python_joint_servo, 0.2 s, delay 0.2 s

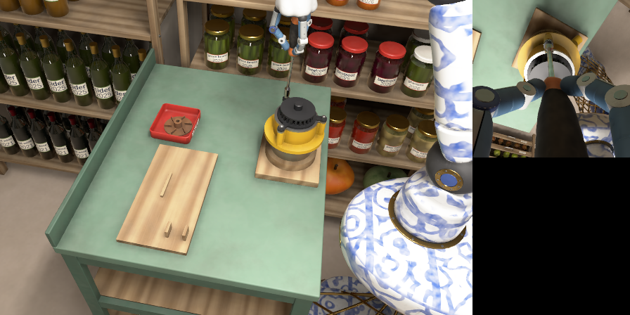R joints 29 19 -15 86 3 79 138, 398 -297 322, -6 1 -100, -100 4 6, 18, tips 0 -14 145, 17 9 145, -16 9 145. Torso joints 586. Base. Camera 386 595 879, 10 -67 -73, -98 -18 3
arm.servo_j([0.502, 0.323, -0.261, 1.497, 0.049, 1.380, 2.416])
arm.gripper.move(0.018)
arm.move_thumb(0.000, -0.014, 0.145)
arm.move_index(0.017, 0.009, 0.145)
arm.move_middle(-0.016, 0.009, 0.145)
torso.move(0.586)
base.move(0.000, 0.000, 0.000)

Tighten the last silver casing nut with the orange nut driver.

arm.servo_j([0.552, 0.281, -0.165, 1.533, -0.017, 1.343, 1.713])
arm.gripper.move(0.004)
arm.move_thumb(0.001, -0.009, 0.143)
arm.move_index(-0.010, 0.004, 0.130)
arm.move_middle(0.011, 0.002, 0.130)
